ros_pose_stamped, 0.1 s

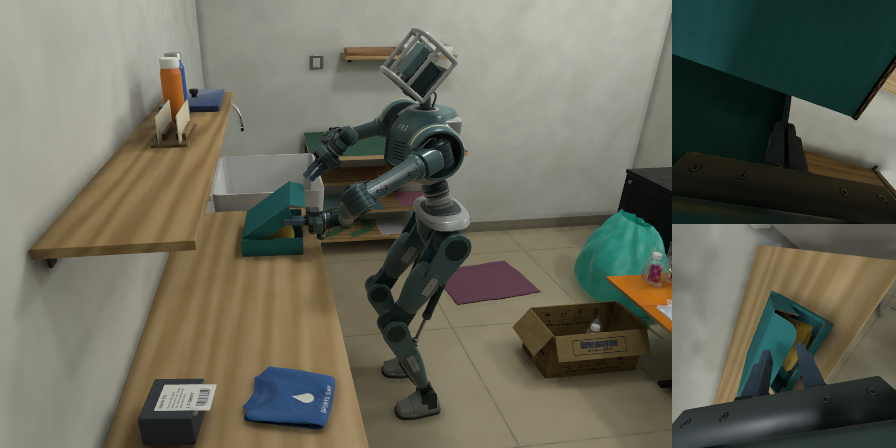R 430 -93 218, 70 -1 -72, -59 -58 -56, 33. L 532 104 126, 100 6 6, -5 99 -14, 2. Base. Camera 591 1747 866, -13 -90 -42, -99 14 0
right_pose: {position: {x: 0.4304, y: -0.0934, z: 0.2182}, orientation: {x: -0.823, y: 0.426, z: -0.336, w: 0.169}}
right_gripper: {position: 0.0327}
left_pose: {position: {x: 0.5317, y: 0.1041, z: 0.1262}, orientation: {x: -0.067, y: 0.683, z: -0.030, w: 0.727}}
left_gripper: {position: 0.0024}
base: {forward: 0.0000, left: 0.0000, turn_left: 0.000}

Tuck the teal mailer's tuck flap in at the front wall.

right_pose: {position: {x: 0.4378, y: -0.0842, z: 0.2196}, orientation: {x: -0.802, y: 0.480, z: -0.311, w: 0.172}}
left_pose: {position: {x: 0.5319, y: 0.1044, z: 0.1257}, orientation: {x: -0.069, y: 0.684, z: -0.029, w: 0.726}}
left_gripper: {position: 0.0001}
base: {forward: 0.0002, left: 0.0000, turn_left: 0.000}
